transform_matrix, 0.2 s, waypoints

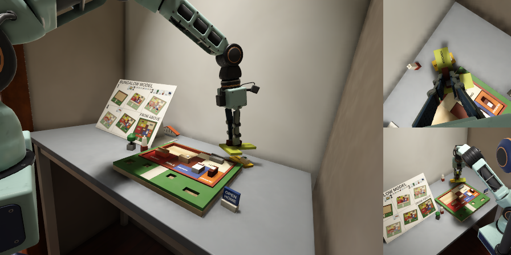R 645 -11 105, 22 -10 -97, -41 -91 0, 17. Base. Camera 109 -352 283, 66 71 -24, 74 -66 10
matrix: 0.885 -0.411 0.217 0.645 -0.399 -0.912 -0.098 -0.011 0.238 0.000 -0.971 0.105; gripper: 0.017
base: 0.000 0.000 0.000

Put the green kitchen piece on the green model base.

matrix: 0.819 -0.542 0.191 0.626 -0.527 -0.841 -0.127 0.020 0.229 0.003 -0.973 0.105; gripper: 0.000
